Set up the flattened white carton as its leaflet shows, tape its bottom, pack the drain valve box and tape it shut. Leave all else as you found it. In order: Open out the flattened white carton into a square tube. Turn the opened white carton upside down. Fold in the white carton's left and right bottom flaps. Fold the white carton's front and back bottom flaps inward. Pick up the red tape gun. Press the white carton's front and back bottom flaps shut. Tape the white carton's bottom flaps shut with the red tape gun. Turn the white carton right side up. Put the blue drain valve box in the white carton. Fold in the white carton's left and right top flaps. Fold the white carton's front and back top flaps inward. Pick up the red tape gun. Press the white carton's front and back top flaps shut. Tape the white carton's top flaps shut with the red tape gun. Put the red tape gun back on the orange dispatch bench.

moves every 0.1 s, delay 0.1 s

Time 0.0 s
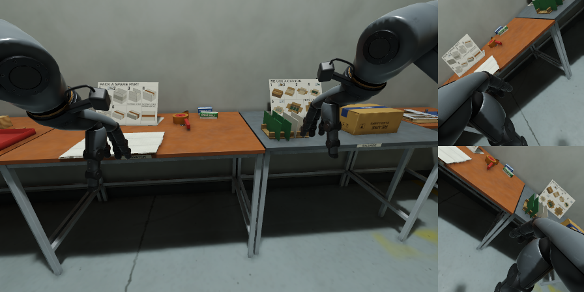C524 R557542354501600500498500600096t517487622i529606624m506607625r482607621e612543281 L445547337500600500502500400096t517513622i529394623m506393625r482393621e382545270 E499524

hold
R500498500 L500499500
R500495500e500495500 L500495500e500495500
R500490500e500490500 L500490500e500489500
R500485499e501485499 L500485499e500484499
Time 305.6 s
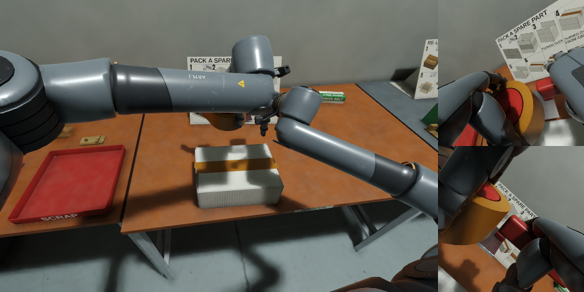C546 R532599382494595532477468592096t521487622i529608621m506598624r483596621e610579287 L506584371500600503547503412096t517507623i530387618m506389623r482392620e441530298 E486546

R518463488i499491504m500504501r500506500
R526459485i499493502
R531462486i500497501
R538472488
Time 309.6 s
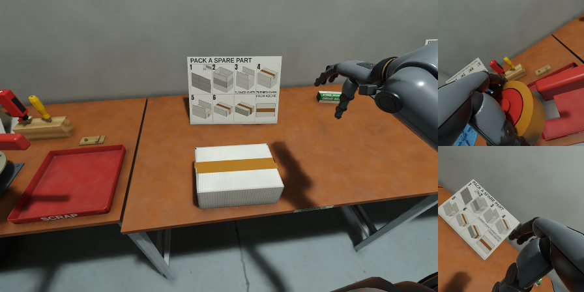C546 R575573371493595532476467592096t521486622i528599625m506603625r482603621e623570259 L352568315499600500537501407096t517507623i530388619m506390623r482392620e380524204 E486546

Li500519506m498521502
Li500519506m498521502
Li500519506m498521502
Li500521506m498521502
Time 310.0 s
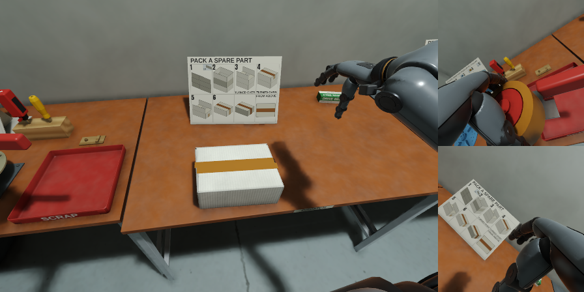C546 R575573371493595532476467592096t521486622i528599625m506603625r482603621e623570259 L352569315499600500537501407096t517507623i530388618m506390623r482392620e380524205 E486546

Lt501467502i500521506m498521502
Li500521506m498521502 B500500498
Li500521506m498521502 B500500493
Li500521506m498521502 B500500485
L501498500500501500500i500521505m498521502 B500500477
R502501499 L502498501i500521505m498521502 B500500469
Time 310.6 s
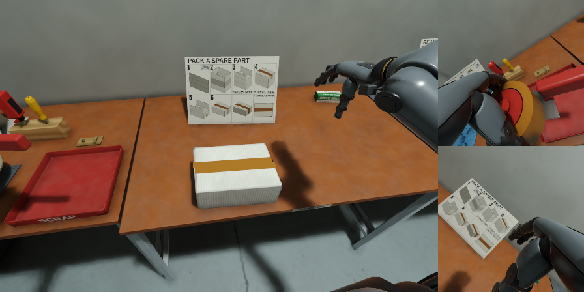C546 R576573371494595532476467592096t521486622i528599625m506603625r482603621e623570259 L353569315499600500537501407096t517507623i530388619m506389623r482392620e381524205 E486546

Li500520505m498521502 B500500463
R502500500 Li500519505m498521502 B500500457
L502498500i500519506m498521502 B500500452
R501499499500501500500 Li500519506m498521502 B500500446
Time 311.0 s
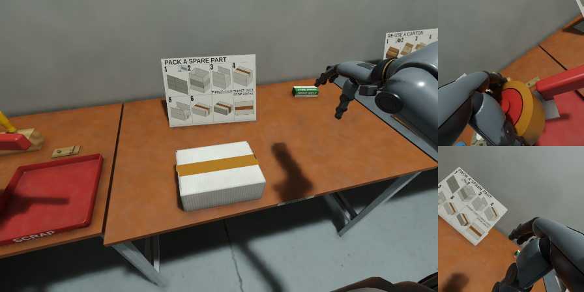C546 R576573371493595532476467592096t521486622i528599625m506603625r482603621e623571259 L353569316499600500537500407096t517507623i530389618m506389623r482392620e380524205 E486546

L501498500i500520506m498521502 B500500440
R502500499 L501498500i500520506m498521502 B500500435
Li500520505m498521502 B500500431
Li500520505m498521502 B500500427
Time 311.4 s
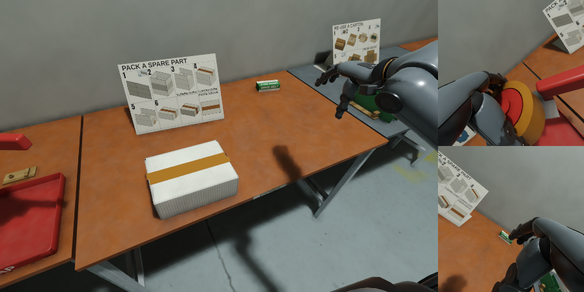C546 R576573371494595532477468592096t521486622i528599625m506603625r482603621e623571259 L353569316499600500537500407096t517507623i530388618m506389623r482392620e380524205 E486546

L501498500i500520505m498521502 B500500423
L501498500i501519505m498522502 B500500420
Li501519506m498522502 B500500419
Li501519506m498522502 B500500418
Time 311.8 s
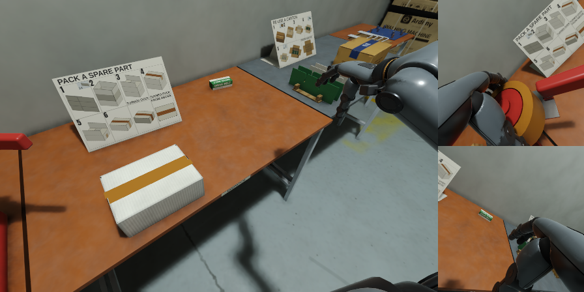C546 R576573371494595532477468592096t521486622i528599625m506603625r482603621e623571259 L353569316499600500537500407096t517507623i530389618m506389623r482392620e380524205 E486546

Li501520506m498522502 B500500416
Li501520506m498522503 B500500415
R501500499 Lt502468502i501520505m498522502 B500500416
Li501520506m498522502 B500500418
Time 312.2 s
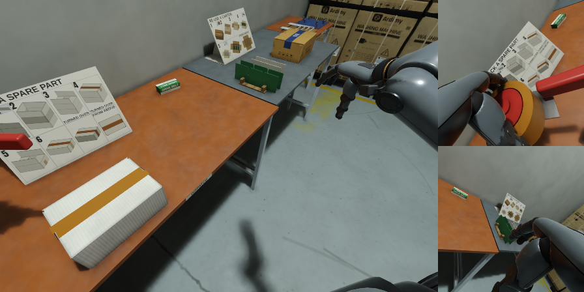C546 R576573371494595532477468592096t521486622i528599625m506603625r482603621e623571259 L353569316499600500537500407096t517507623i530388618m506389623r482392620e380524205 E486546

Li501520506m498522502 B500500420
Li501520506m498522502 B500500422
Li501520506m498522502 B500500425
Li501521506m498522502 B500500429
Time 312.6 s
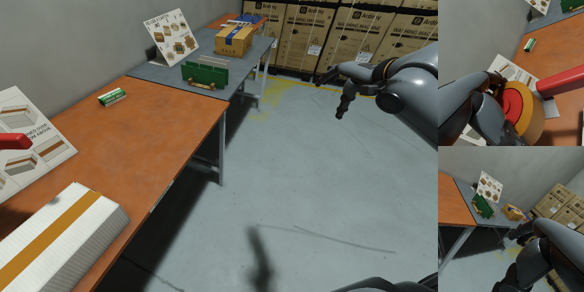C546 R576573371494595532477468592096t521486622i528599625m506603625r482603621e623571259 L353569316499600500537500407096t517507623i530388618m506390624r482392620e380524205 E486546

Li501521506m498522502 B500500434
Li501521506m498522502 B500500438
Li501521506m498522502 B500500443
Li501521506m498522502 B500500449
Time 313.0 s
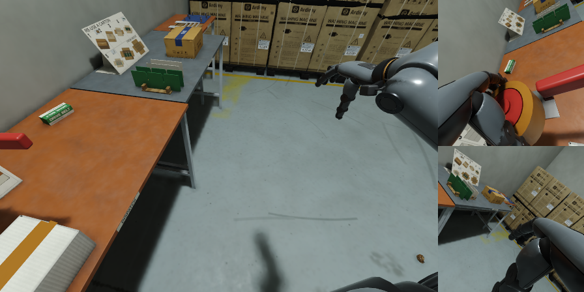C546 R576573371494595532477467592096t521486622i528599625m506603625r482603621e623571259 L353569316499600500537500407096t517507623i530388618m506390624r482392620e380524205 E486546

R499499500 L500498498i501521506m498522502 B500500456
Li501521506m498522502 B500500462
Li501521506m498522502 B500500468
Li501521506m498522502 B500500475
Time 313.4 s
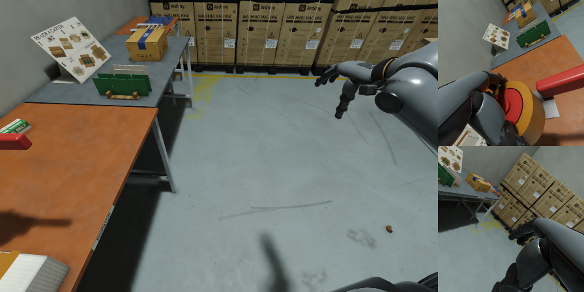C546 R576573371494595532477468592096t521486622i528599625m506603625r482603621e623571259 L353569316499600500537500407096t517507623i530388618m506390624r482392620e380524205 E486546

R500500500 L500498499i501521506m498522502 B500500482
R499500500500499500500 L499498498i501521506m498522502 B500500489
Li501521506m497522502
Lt501468503i501521506m497522502 B507500504
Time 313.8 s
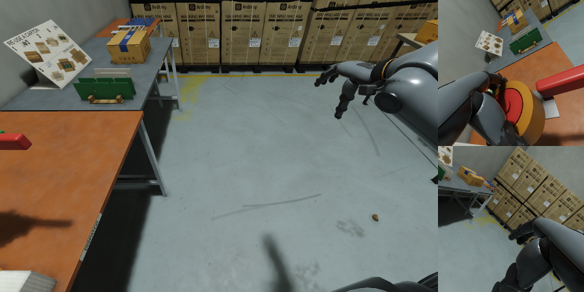C546 R576573371494595532477468592096t521486622i528599625m506603625r482603621e623571259 L353568315499600500537500407096t517507623i530388618m506390624r482392620e380524205 E486546

Li501521506m497522502 B519500510
Li501521506m497522502 B531500516
Li501519506m497521502 B542500521
L499502505i501519505m497520502 B551501526
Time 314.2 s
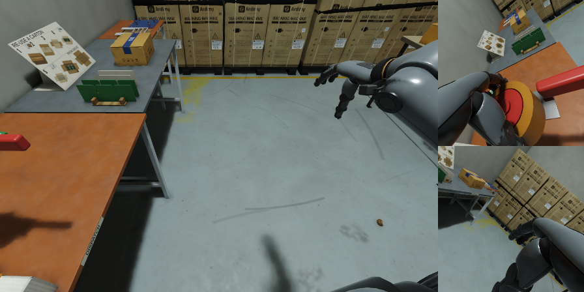C545 R575573372493594532476467591096t521486622i528599625m506603625r482603621e623571261 L352568316499600501537501407096t517509622i530389619m506390624r482392620e380525206 E486546

R499501503 Li501519505m497520502 B557501529
L499499499i501519505m497520502 B561502530
Lt502466503i501518505m497520502 B563502530
Li501518505m497520502 B562502529
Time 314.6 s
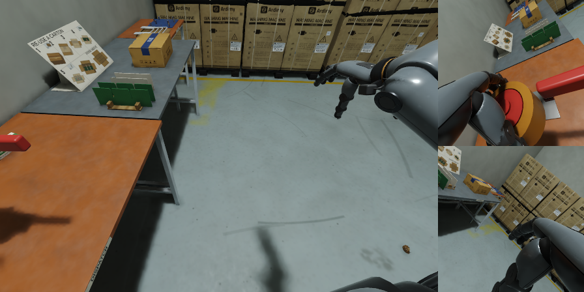C546 R575573371493595532476467592096t521486622i528599625m506603625r482603621e623570260 L352569315499600500537501407096t516509622i530389619m506391624r482392620e380524205 E486546

Li502518505m497520502 B558501525
Li502518505m497520502 B551501523
R501499497 Li502518505m497520502 B543501520
Li502518505m497521502 B532501516
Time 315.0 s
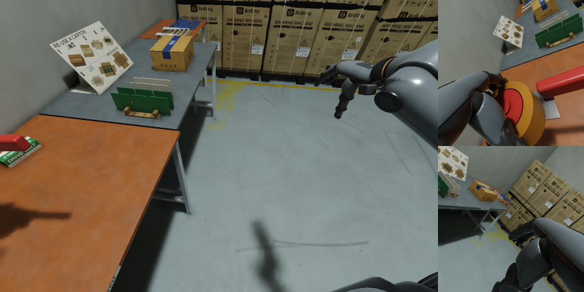C546 R575574371494595531476468592096t521486622i528599625m506603625r482603621e623570258 L353569315499600500536500407096t517509622i530389619m506390624r482392620e381524203 E486546

R502498495 L502496497i502518505m497521502 B520500509
L502496497i502518505m497521502 B508500502
Li502518505m497521502
Li502518505m497521502
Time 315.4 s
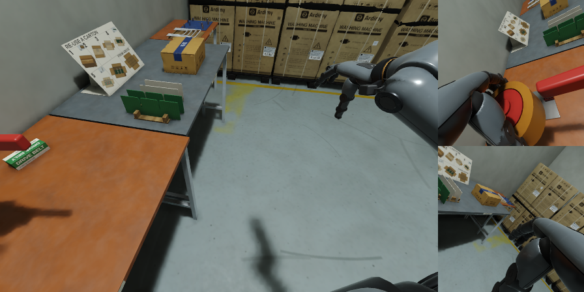C546 R576574371494595531476468592096t521486622i528599625m506603625r482603621e624570258 L353569315500600500537500407096t517509622i530389619m506390624r482392620e381524204 E486546

Li502518505m497521502
Li502518505m497521502
Li502518505m497521502
Li502518505m497521502
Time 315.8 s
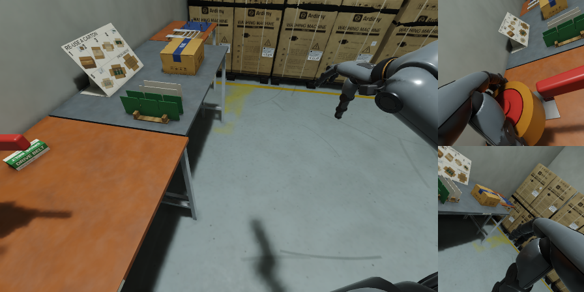C546 R576573371493595532476467592096t521486622i528599625m506603625r482603621e623571259 L353568316499600500537501407096t517509622i530389619m506390624r482392620e380524205 E486546

Li502518505m497521502
R501499499 Li502518505m497521502
Li502518505m497521502
Li502518505m497521502 E502500
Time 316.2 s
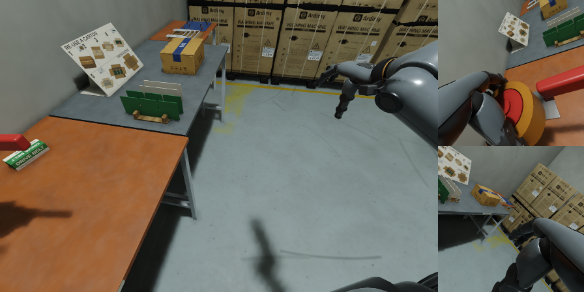C546 R576573371493595532476467592096t521486622i528599625m506603625r482603621e623571259 L353568316499600500537501407096t517509622i530389619m506390624r482392620e380524205 E486546

Li502518505m497521502 E518497
R501500499 Lt503466503i502518505m497521502 E546492
Li502518505m497521502 E580486
Li502518505m497521502 E610482
